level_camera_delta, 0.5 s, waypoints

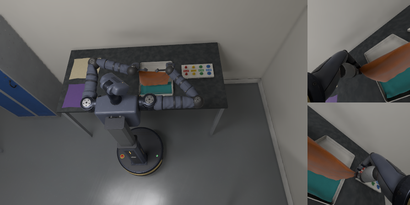R -12 1480 1061, 0 99 10, 2 -10 99, 0, tips 15 38 125, 17 52 126, 7 45 62, -10 43 56, -22 42 51. L -269 1462 1065, 0 99 11, 0 11 -99, 0, tips 10 -41 125, 17 -52 126, 6 -45 63, -10 -43 56, -22 -42 51. Base. Camera 1734, -8 88 46, 100 9 0

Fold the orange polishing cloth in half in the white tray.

R500501500t502524491i503477490m500500500r500500500l500500500 L500504500499472500500t507475491i505524490m500500500r500500499l500500500 B500500500
